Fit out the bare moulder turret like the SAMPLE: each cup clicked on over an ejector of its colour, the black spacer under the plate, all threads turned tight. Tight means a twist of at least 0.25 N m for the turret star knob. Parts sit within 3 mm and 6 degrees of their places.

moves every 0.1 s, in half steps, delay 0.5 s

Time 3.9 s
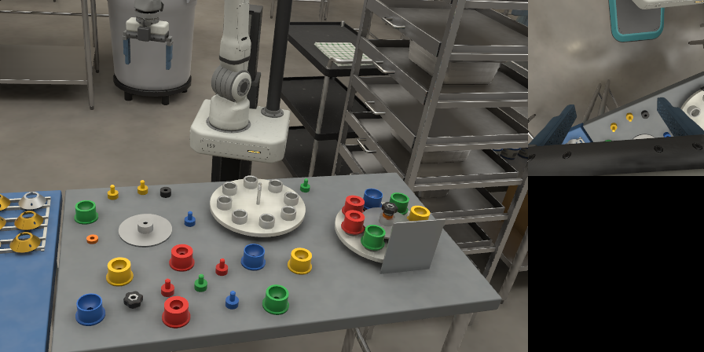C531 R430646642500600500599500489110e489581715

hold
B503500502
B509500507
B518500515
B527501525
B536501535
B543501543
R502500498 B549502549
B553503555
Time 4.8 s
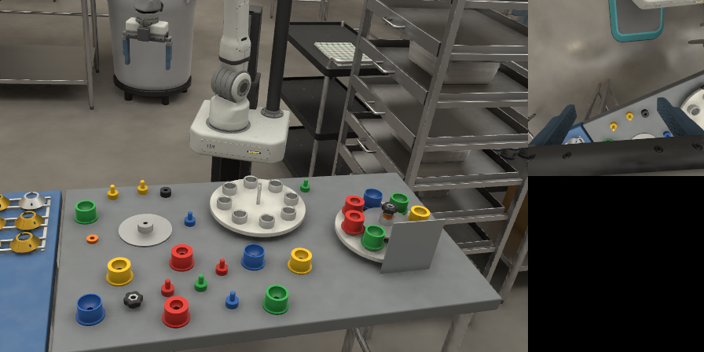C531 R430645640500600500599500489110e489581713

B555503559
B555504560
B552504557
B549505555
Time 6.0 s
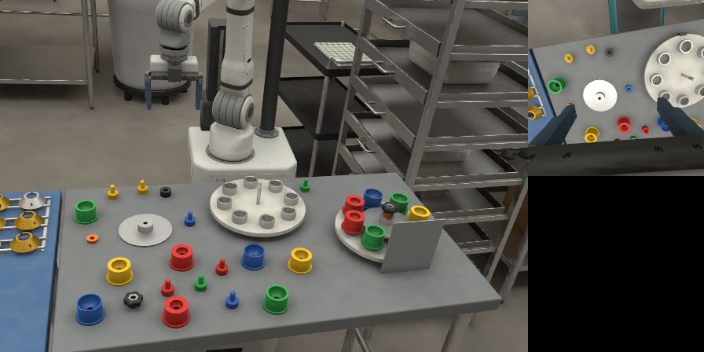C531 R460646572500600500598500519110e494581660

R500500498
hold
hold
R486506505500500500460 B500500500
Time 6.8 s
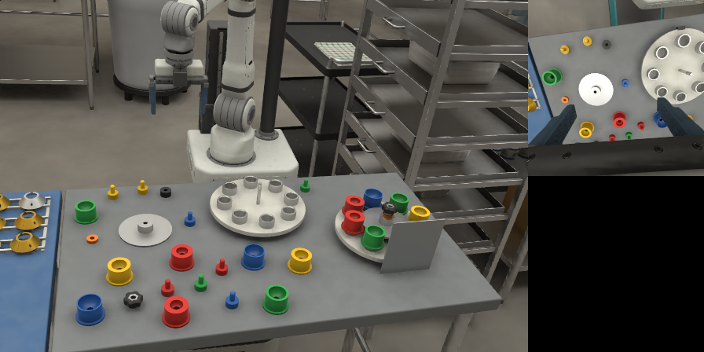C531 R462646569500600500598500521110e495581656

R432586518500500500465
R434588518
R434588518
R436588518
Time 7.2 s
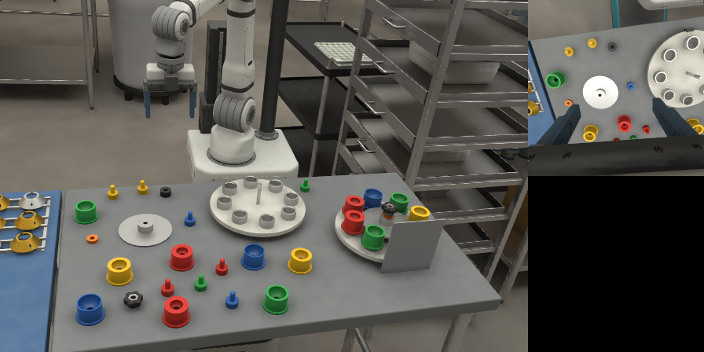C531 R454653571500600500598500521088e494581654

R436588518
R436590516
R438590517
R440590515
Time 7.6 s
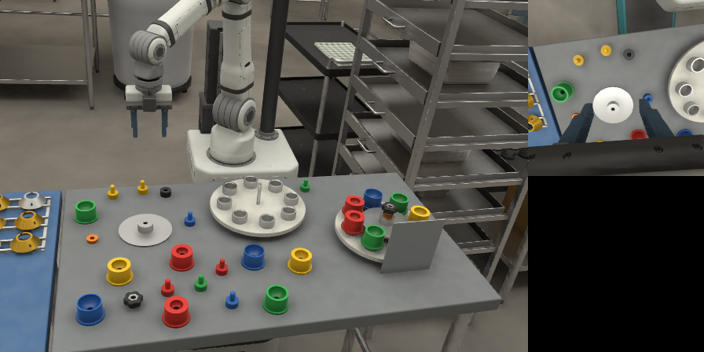C531 R440671574501600500598499521053e489582648

R442590515
R451582514
R459572510
R473552508
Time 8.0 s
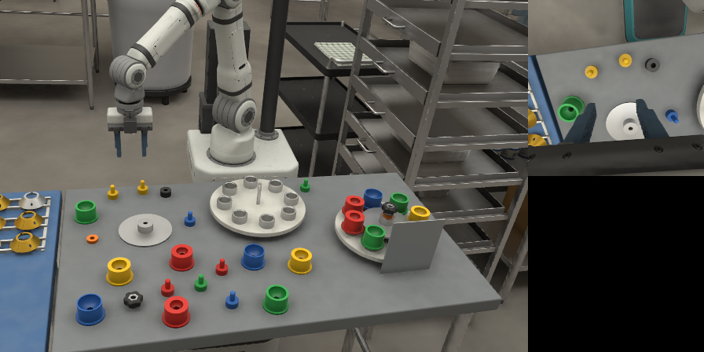C531 R429687577501600500598499521053e482583641

R486536505
R496516502
hold
R500500500
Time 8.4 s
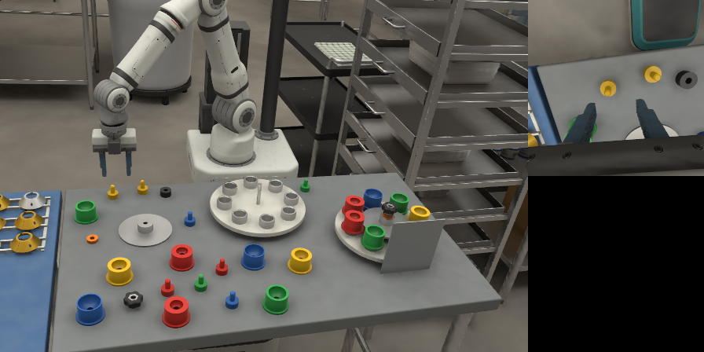C531 R417705581501600500598499521053e469588631

hold
hold
R500512500500500500460
R500526498500500500460
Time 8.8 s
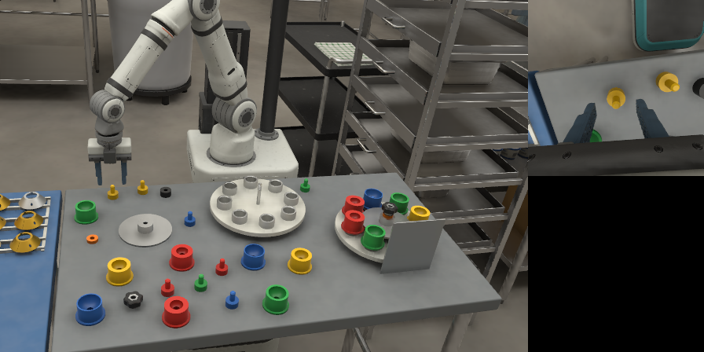C531 R415710581500600500598500521053e466590629

R500530498500500500460
R500524498500500500460
R502512500500500500460
R500506500
hold
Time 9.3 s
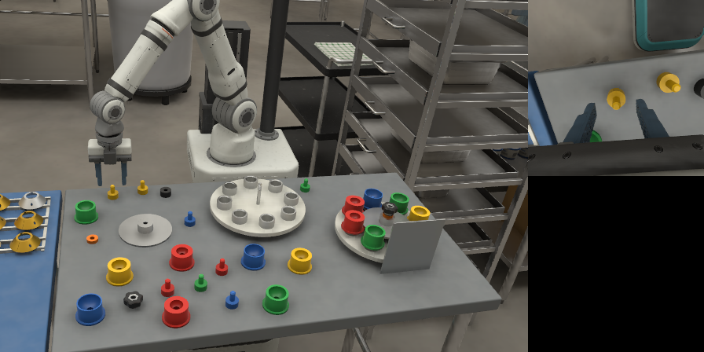C531 R415713581500600500598500521050e465591628

hold
hold
R502496500
R510482501
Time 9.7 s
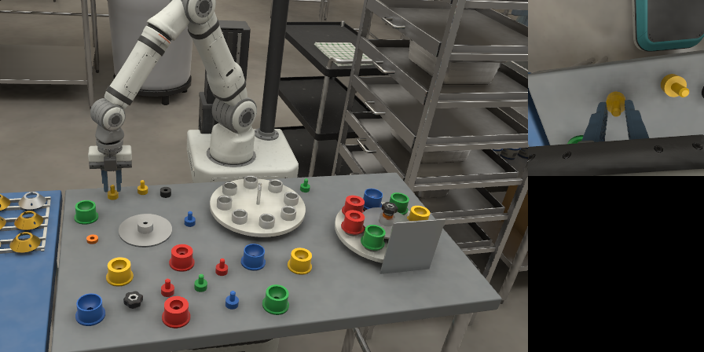C531 R415716581500600500598500521014e463592627

R526464500
R558450501
R586446500
R606448500
R612454500
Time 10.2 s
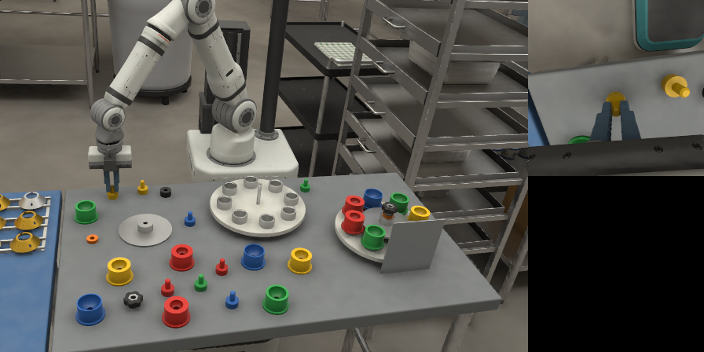C531 R415716581500600500598500521011e463592627

R614460502
R616462502
R618466501
R618468501
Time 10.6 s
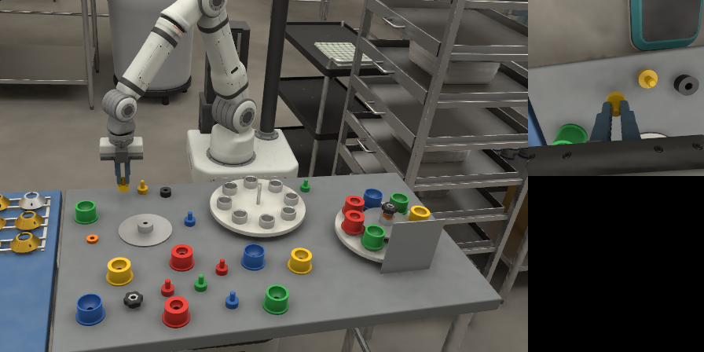C531 R426707581500600500598500521011e473587633

R618470501
R618472501
R620476501
R621478499
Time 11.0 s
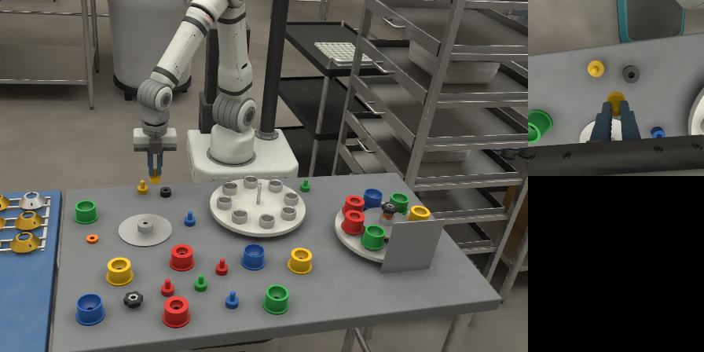C531 R448699581499600500598500521011e487583644

R623480499
R623484499
R622488501
R623492499
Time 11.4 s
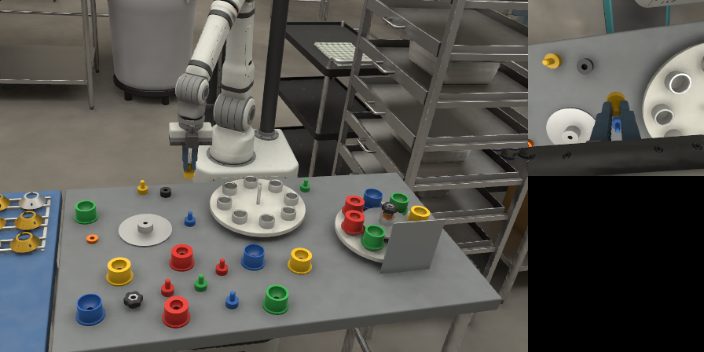C531 R475692581499600500598501521011e495581657

R623496499
R623504499
R620516501
R616528500
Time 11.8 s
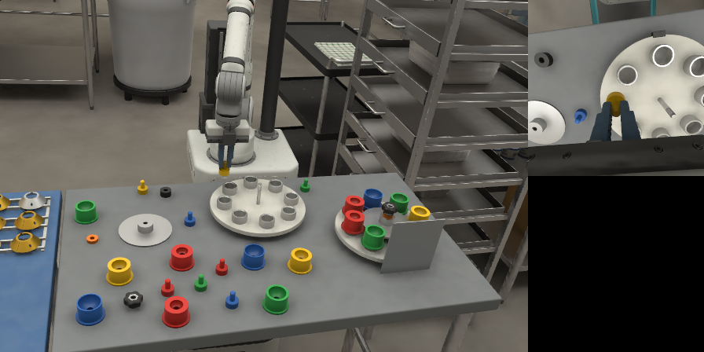C531 R499688582499600500598501521011e495581661

R599546499
R574558499
R542554498
R518540500
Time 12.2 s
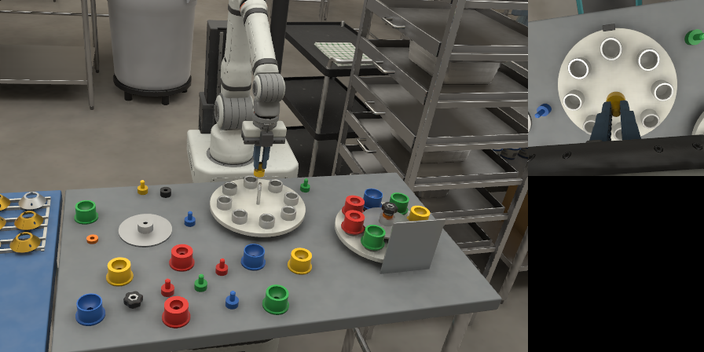C531 R523688582499600500598501521011e496581655

R504522500
R502508500
hold
hold
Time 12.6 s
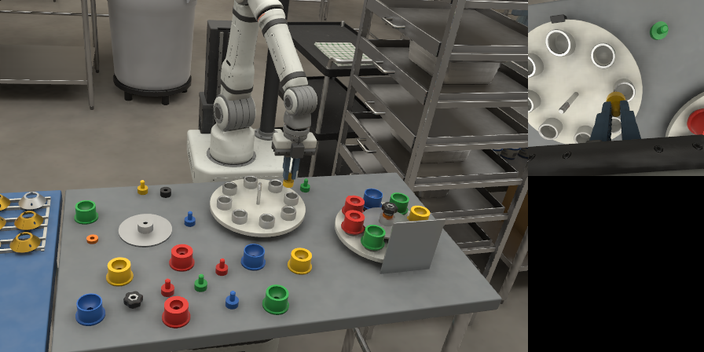C531 R541698582500600500598500521011e503582644

hold
R498504502
R498508504
R498520504
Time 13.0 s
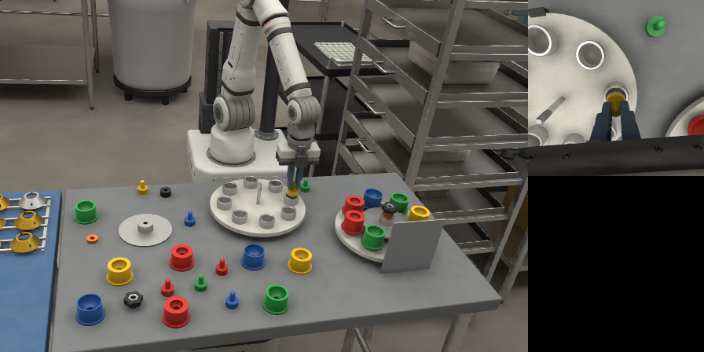C531 R542701582500600500598500521011e504583643

R500530502
R500532500
R500524498
R500514500
hold
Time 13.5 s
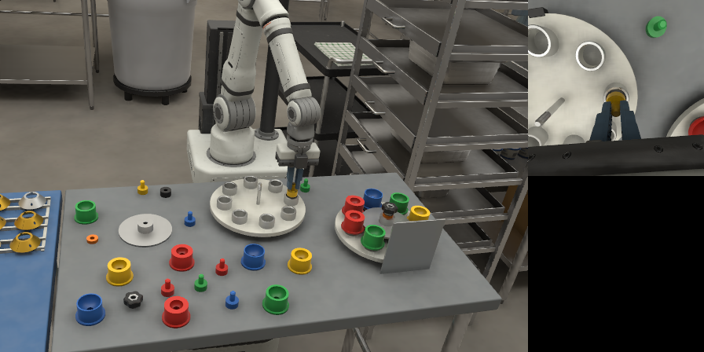C531 R542703582500600500598500521011e504583642

hold
R500500500500500500540
R500498500500500500540
R500496500500500500540
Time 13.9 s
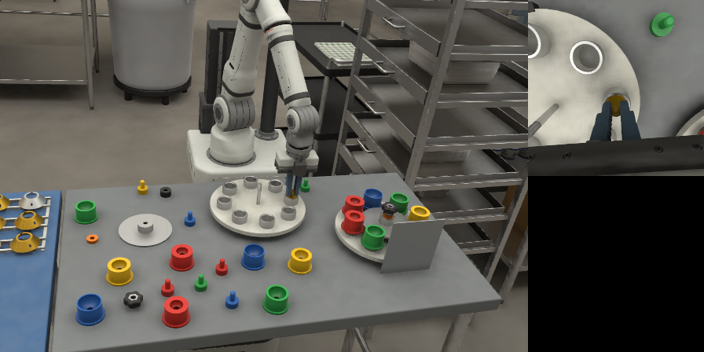C531 R542708582500600500598500521011e507584639

R500496500500500500533
R500494500
R500490500
R500478500
R500468504
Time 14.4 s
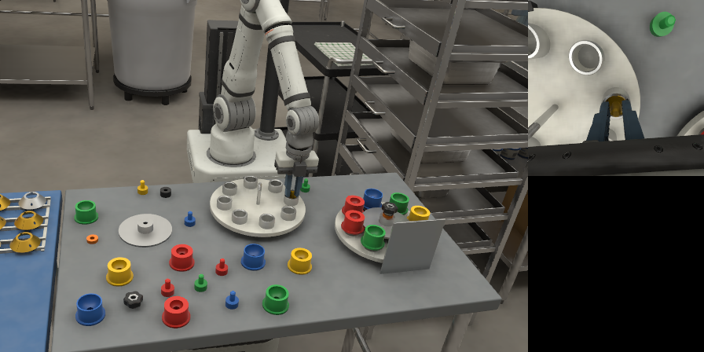C531 R542708582500600500598500521025e507584638

R507466515
R515472531
R527486557
R535500577
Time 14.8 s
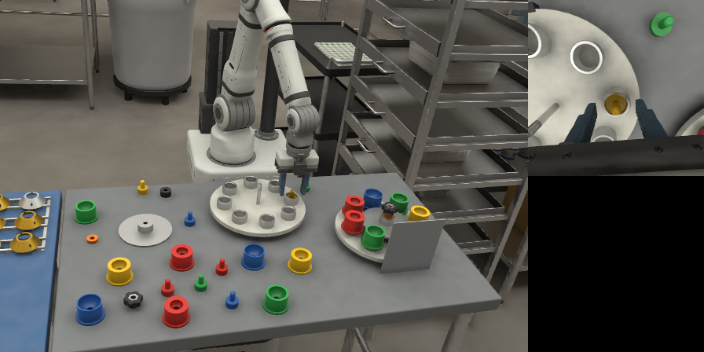C531 R542707582500600500598500521053e506583640

R540516590
R540526588
R535532577
R527532561
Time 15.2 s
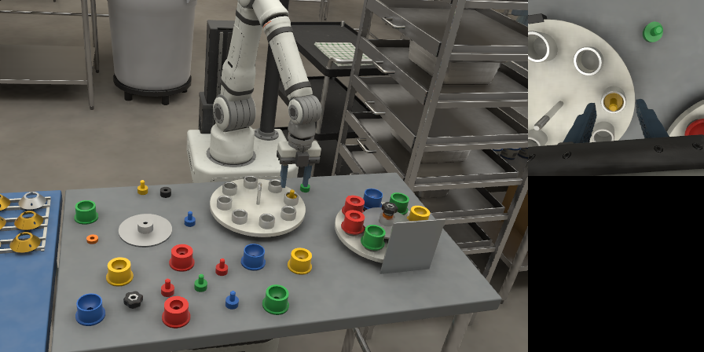C531 R543701585500600500598500521053e504582645

R517530540
R510524521
R503514508
R502506504
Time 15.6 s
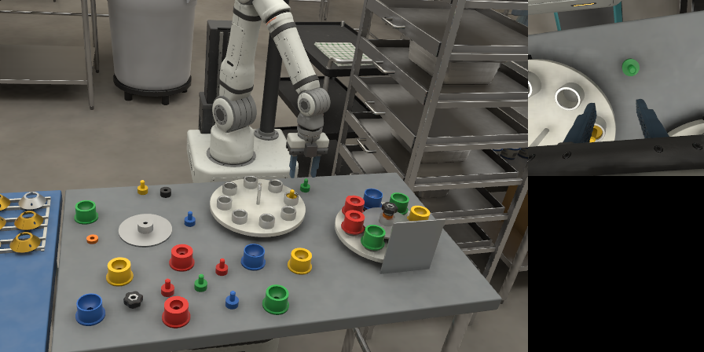C531 R551704604500600499598500521053e502582651

hold
R500500500
hold
R500506500500500500460
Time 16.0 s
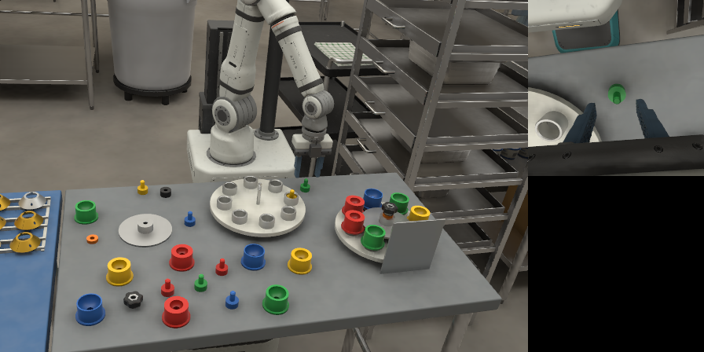C531 R554709611500600500598500521053e505582650

R500520502500500500460
R500530502500500500460
R498530500500500500460
R498520500500500500460
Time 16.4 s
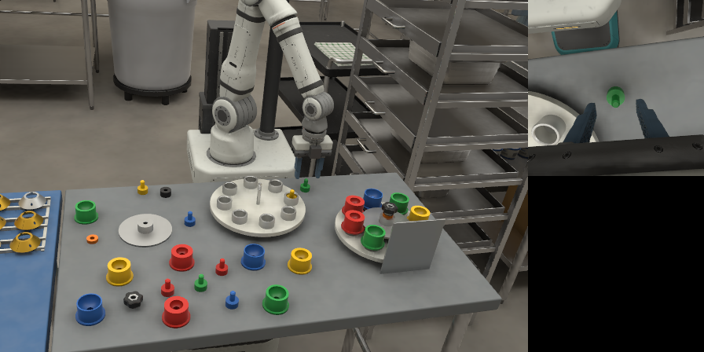C531 R555710611500600500598500521053e505582649

R500508500500500500467
hold
hold
hold
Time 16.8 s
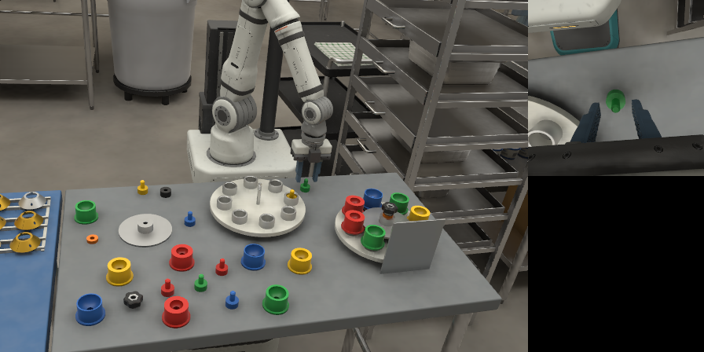C531 R554715611500600500598500521033e509583647

hold
R498490500
R496472498
R483450490
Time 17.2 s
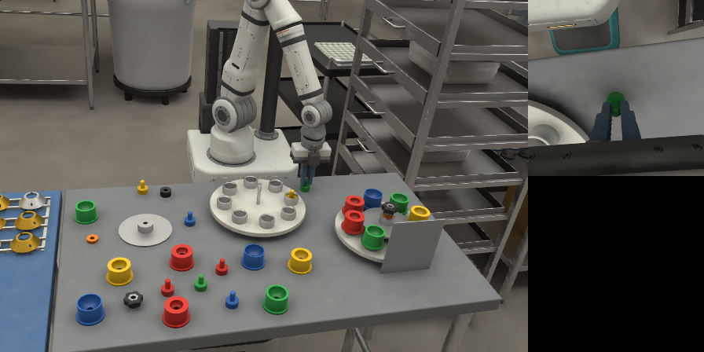C531 R554716611500600500598500521011e510583646

R464432479
R441432467
R422444457
R418466452
R422484455
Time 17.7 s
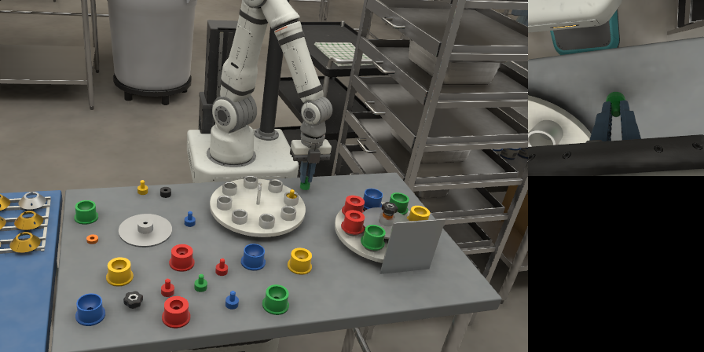C531 R554712611500600500598500521011e508583647

R439502464
R460514478
R481516490
hold
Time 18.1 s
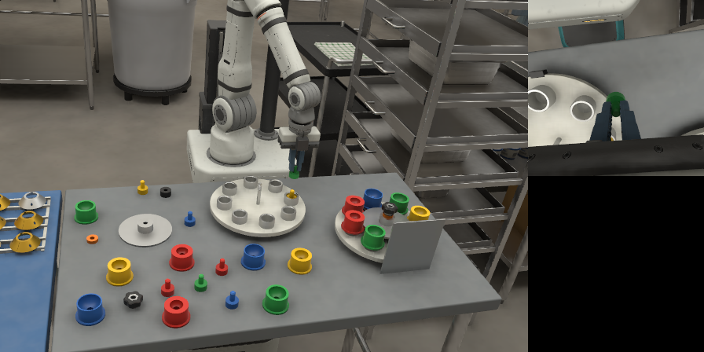C531 R542700604501600500598499521011e496581657

R498502500
hold
hold
R500504498
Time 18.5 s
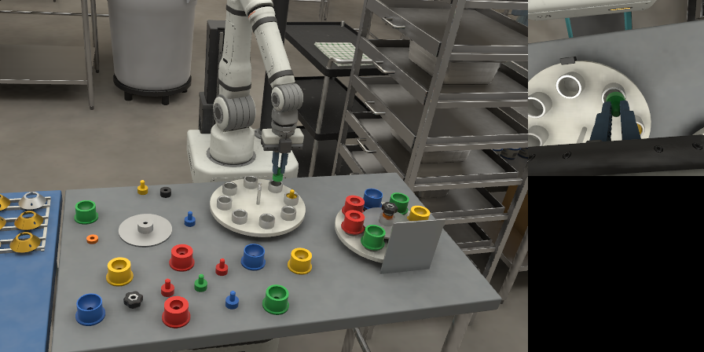C531 R531701598500600500598500521011e495581658

R500510498
R500522498
R500530498
R500532500
R500526500
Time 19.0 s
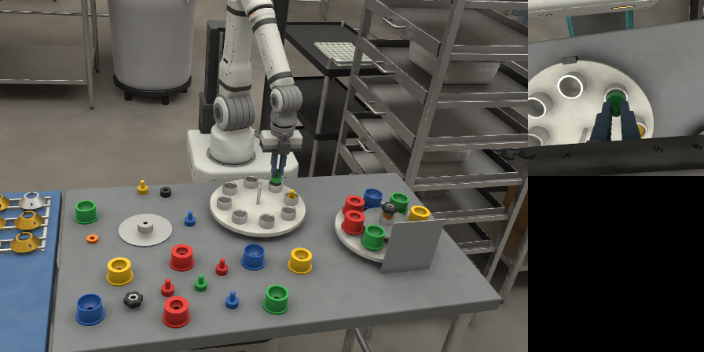C531 R531701598500600500598500521011e495581658

R500514500
hold
R500500500
hold
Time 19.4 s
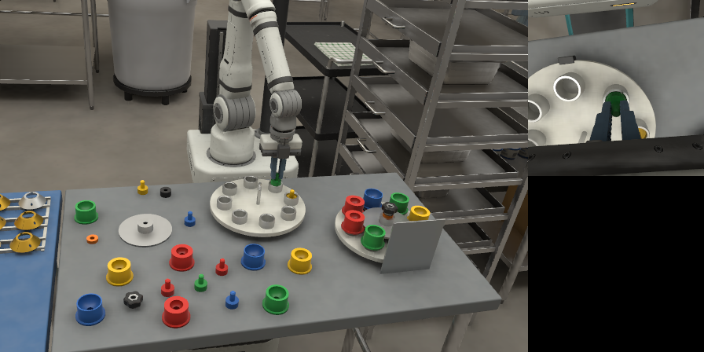C531 R531706597500600500598500521011e498581653

hold
hold
R500498500500500500540
R500496500500500500540
R500496500500500500540
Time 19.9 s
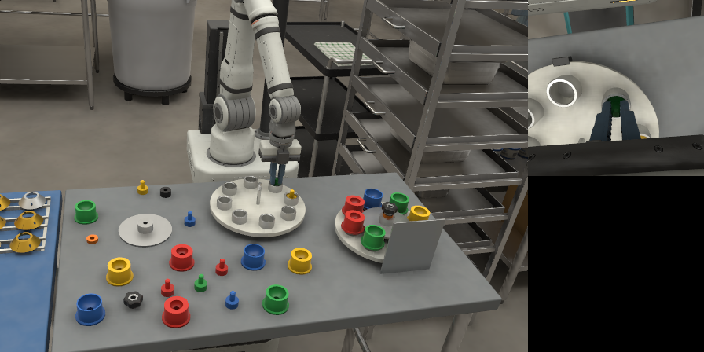C531 R531709597500600500598500521011e499582652

R500496500
R500494500
R500490500
R500476500
R498460496
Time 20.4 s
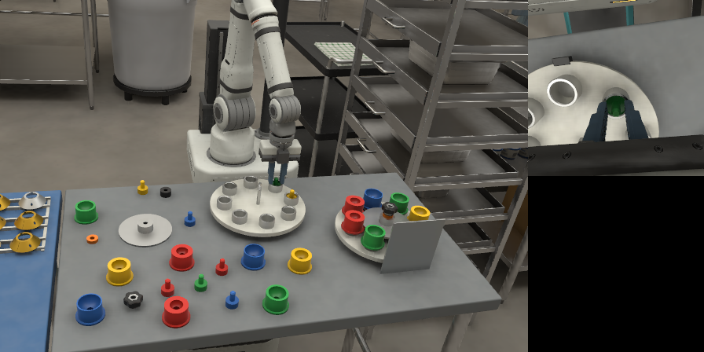C531 R531708597500600500598500521031e498581652

R490446479
R482442454
R472452427
R464470406
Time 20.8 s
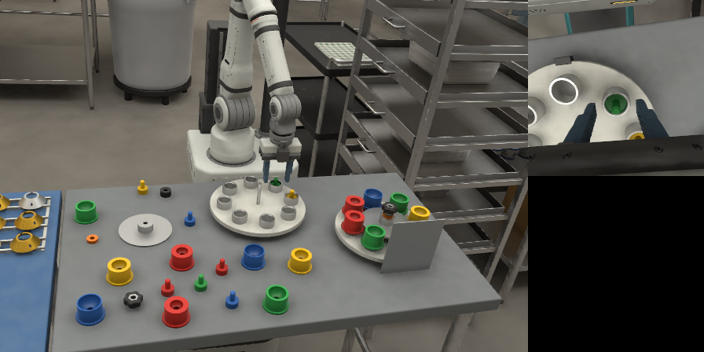C531 R531706597500600500598500521053e497581654

R459486396
R457496394
R459502396
R459506396
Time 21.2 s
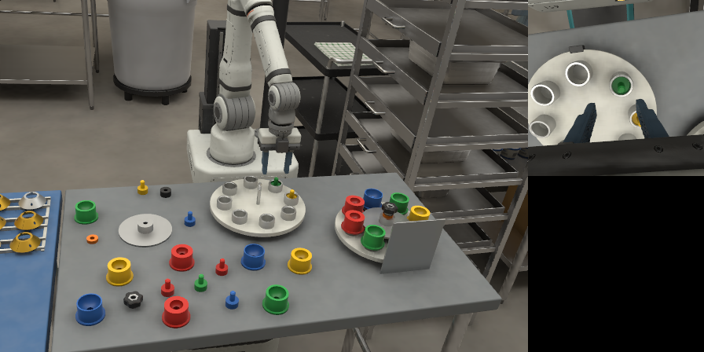C531 R528695589500600500598500521053e496581657

R459512396
R457514394
R459518396
R459520396
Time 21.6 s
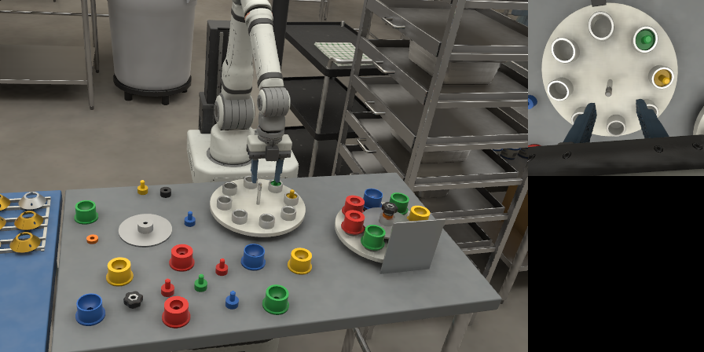C531 R520693571501600501598499521053e499582647

R461524398
R459528396
R461532398
R463534402
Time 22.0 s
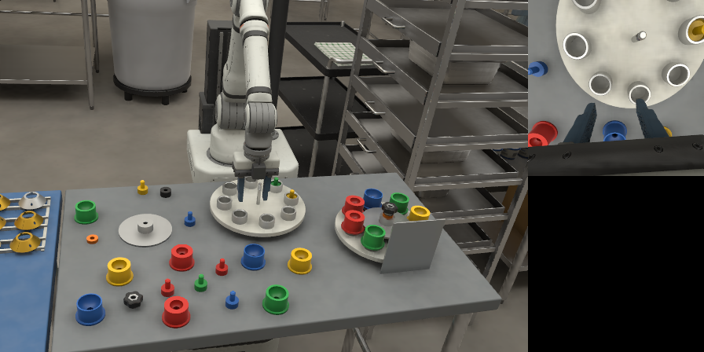C531 R511696547500600501598499521053e500587625

R467536415
R472536429
R482534452
R490526473
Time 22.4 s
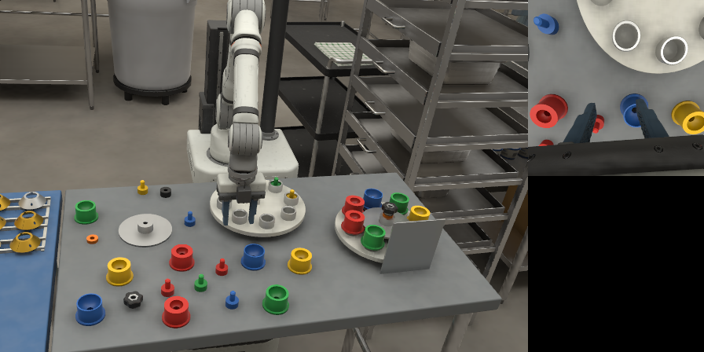C531 R503701527500600501598500521053e498595607

R497516490
hold
hold
hold
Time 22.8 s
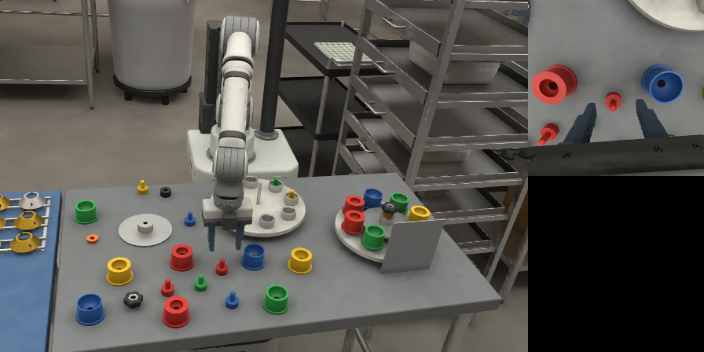C531 R498708512500600501598500521053e496604593

R502512500500500500460
R502526500500500500460
R502532500500500500460
R500526500500500500460
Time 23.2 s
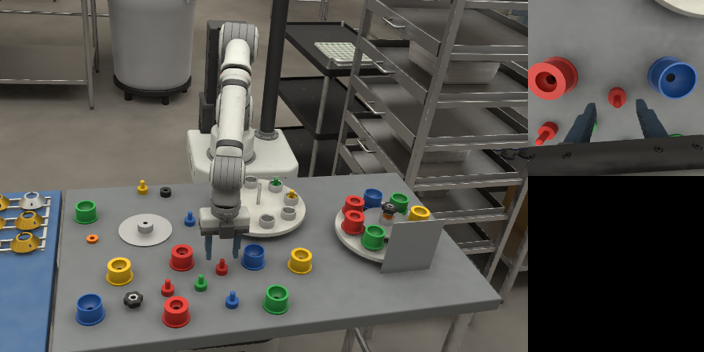C531 R497710511500600500598500521053e496605592

R500514500498500500465
hold
hold
hold
hold
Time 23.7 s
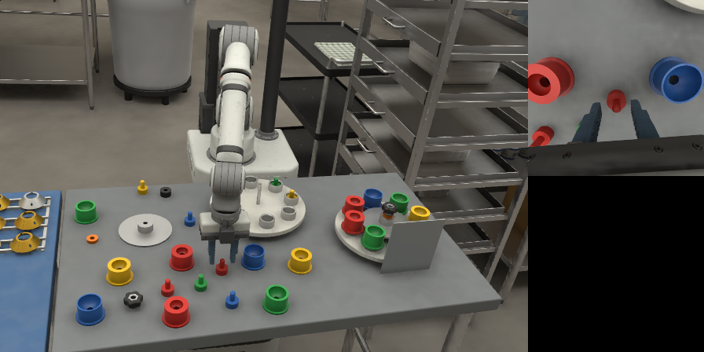C531 R497714511500600500598500521035e496607590

R500496502
R499482510
R500466526
R497452558
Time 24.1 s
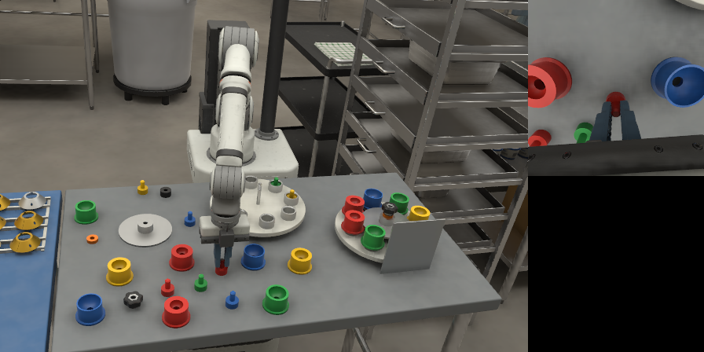C531 R497716511500600500598500521011e496607590

R496450588
R494452608
R496460614502500500500
R496466616
R496470616
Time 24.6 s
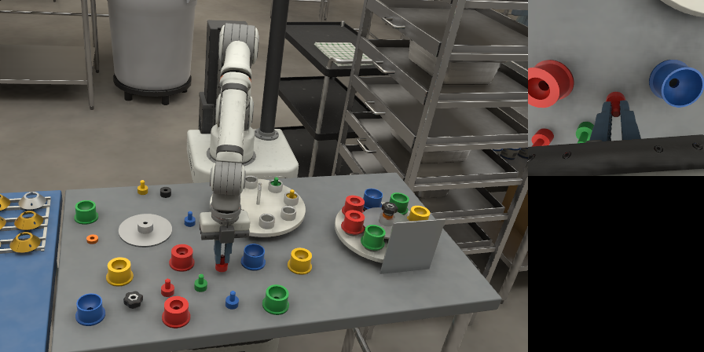C531 R497712514500600499598500521011e496602596

R493476618
R493482618
R494492610
R496500594
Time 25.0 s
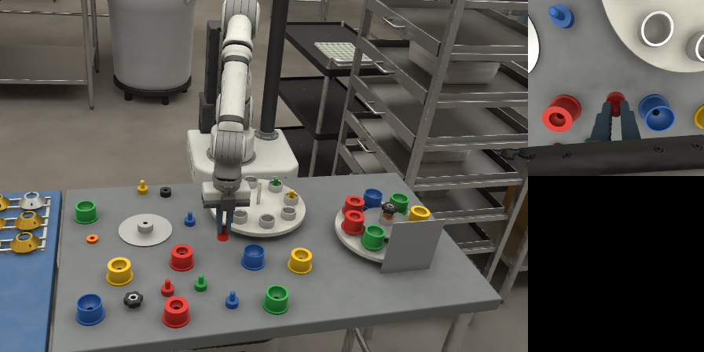C531 R496703535500600499598500521011e495590615

R498512564
R499518536
R501514514
hold
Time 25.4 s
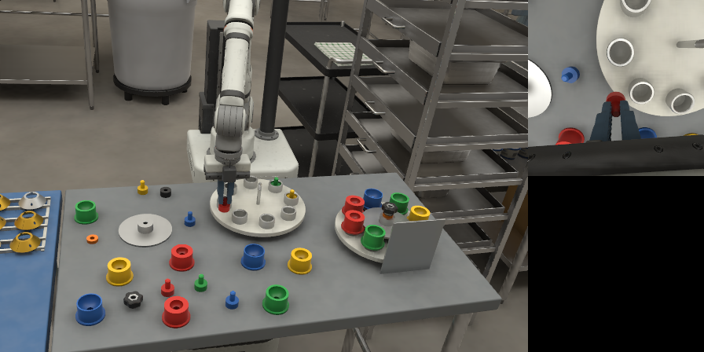C531 R495699559500600499598500521011e495584636

hold
hold
hold
R500504498
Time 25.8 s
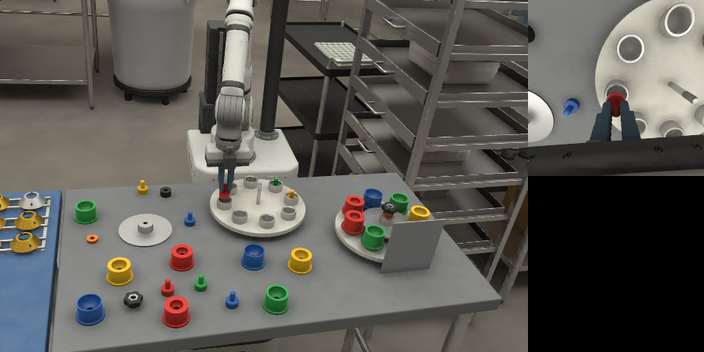C531 R495701570500600500598500521011e495583642

R500510498
R500522498
R500530500
R500532500
R500528500
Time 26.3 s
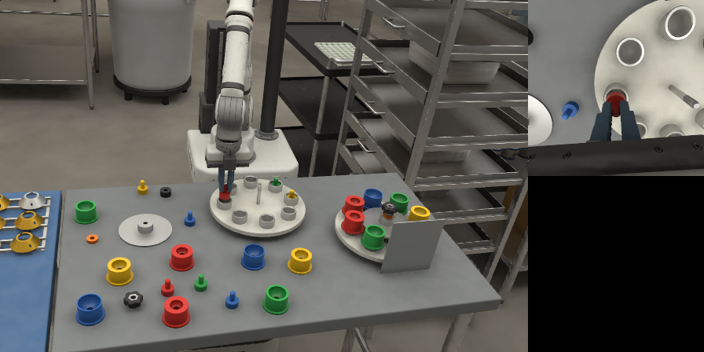C531 R495701571500600500598500521011e495583642

R500516500
hold
hold
R500498500500500500540
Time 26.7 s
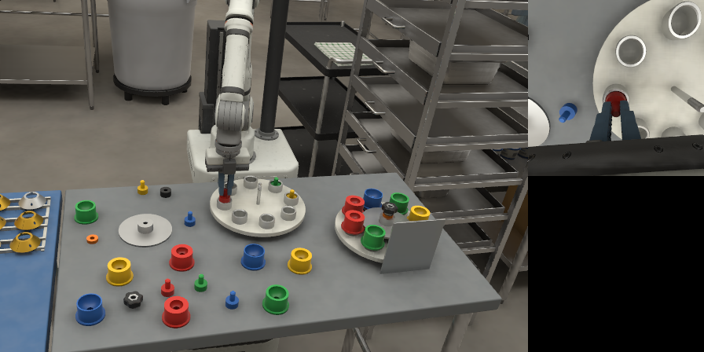C531 R495705570500600500598500521011e495583639

R500498500500500500540
R500496500500500500540
R500496500500500500533
R500494500
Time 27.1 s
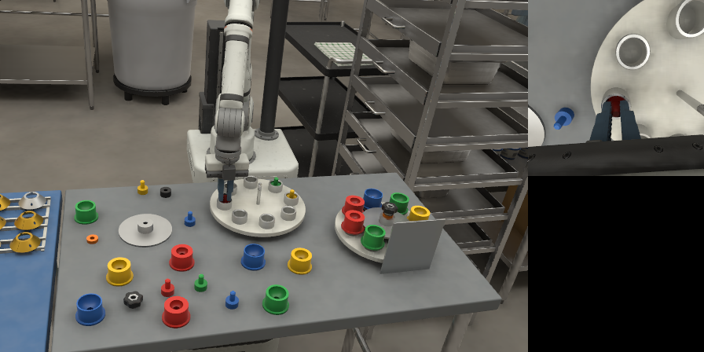C531 R495709570500600500598500521011e495584636

R500490500
R500476500
R496464498
R479462488504498500500
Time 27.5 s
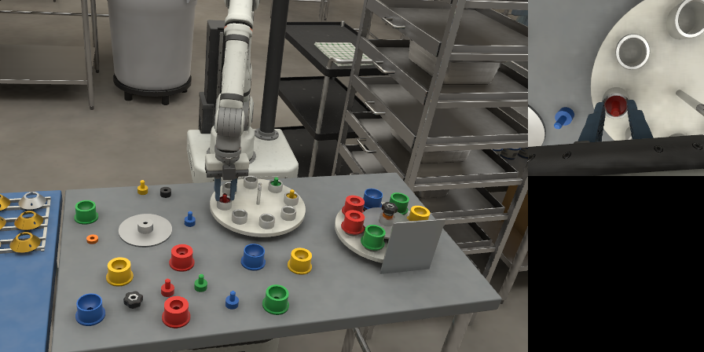C531 R495708570500600500598500521038e495584636

R456472474508494503500
R430492458512490503500
R414512450516488503500
R418530452516490505500
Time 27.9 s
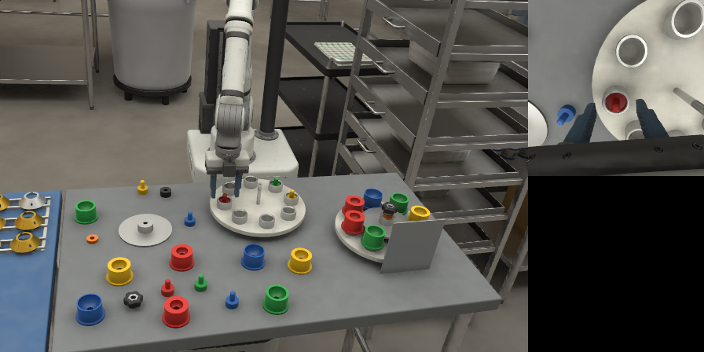C531 R495704570500600500598500521053e495583639

R433540460512492505500
R458540476506494505500
R479532488
R492518495
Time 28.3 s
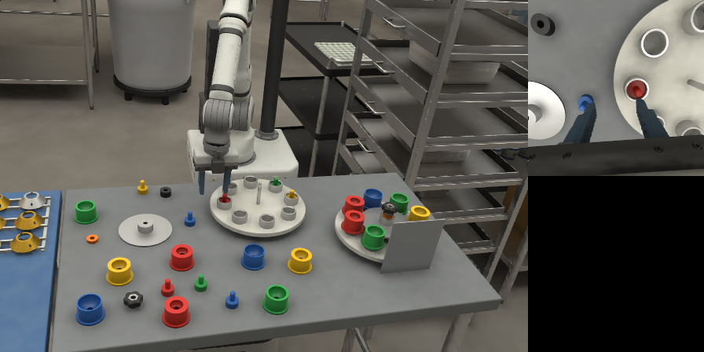C531 R482701563499600507596499527053e492585631

R498506500500500500500
hold
hold
hold
